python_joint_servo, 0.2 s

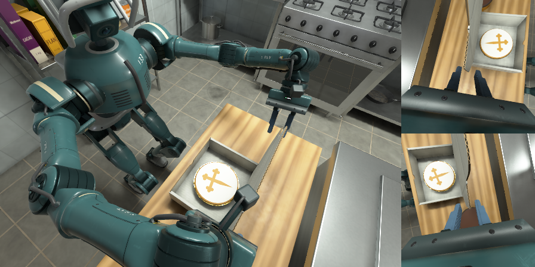R joints 102 28 -62 42 -88 102 -74, 627 -246 1052, 20 39 -90, 98 0 21, 31. L joints 92 19 -57 51 -88 92 -62, 631 99 1007, 17 -53 -83, -98 2 -21, 30. Torso joints 254. Base. Camera 589 -324 1458, -27 51 -82, 85 53 5
right.servo_j([1.781, 0.489, -1.090, 0.725, -1.541, 1.785, -1.288])
right.gripper.move(0.031)
left.servo_j([1.606, 0.336, -0.988, 0.892, -1.542, 1.604, -1.074])
left.gripper.move(0.030)
torso.move(0.254)
base.move(0.000, 0.000, 0.000)

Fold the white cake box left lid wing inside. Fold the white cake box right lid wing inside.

right.servo_j([1.758, 0.500, -1.094, 0.765, -1.543, 1.768, -1.265])
right.gripper.move(0.025)
left.servo_j([1.588, 0.330, -0.997, 0.916, -1.557, 1.575, -1.055])
left.gripper.move(0.024)
